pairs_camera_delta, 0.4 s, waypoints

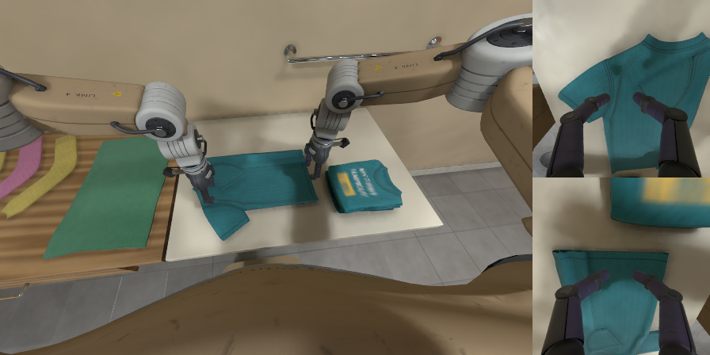R 152 -29 617, -1 50 87, 12 86 -49, 34, tips 0 -26 146, 0 25 147. L -174 42 565, 0 49 87, -13 -87 49, 33, tips 0 25 146, 0 -25 147. Base. Head -7 57. Camera 1381, 0 -54 -84

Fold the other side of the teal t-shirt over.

R: position x=+9 y=+77 z=-11 rotation rx=-2.6 ry=+0.3 rz=-0.1 grip=-1 thumb thumb_x=+0 thumb_y=+0 thumb_z=+0 index index_x=+0 index_y=+1 index_z=+0 | L: position x=+39 y=+104 z=-22 rotation rx=-3.1 ry=+0.3 rz=-0.2 grip=+1 thumb thumb_x=+0 thumb_y=+0 thumb_z=+0 index index_x=+0 index_y=+0 index_z=+0
